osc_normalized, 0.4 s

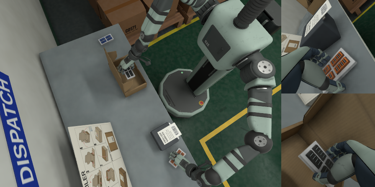R 541 -155 106, 0 -1 -100, 100 4 0, 48, tips 13 8 104, 18 68 105, 4 68 106, -10 69 102. L 502 423 17, 1 -1 -100, -39 92 -2, 62, tips 13 -1 105, 18 -76 106, 3 -76 105, -10 -77 102. Base. Camera 681 249 977, -16 -26 -95, -89 45 3

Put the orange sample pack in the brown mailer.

[0.000, 0.000, 0.000, 0.000, 0.000, 0.000, 0.17, 0.000, 0.000, 0.000, 0.000, 0.000, 0.000, 0.000, 0.000, 0.000, 0.000, 0.000, 0.000, -0.003, 0.003, -0.019, 0.000, 0.000, 0.000, 0.11, 0.000, -0.055, 0.000, 0.000, 0.024, 0.000, 0.000, 0.045, 0.000, 0.000, 0.046, 0.000, 0.000, 0.000, 0.000]
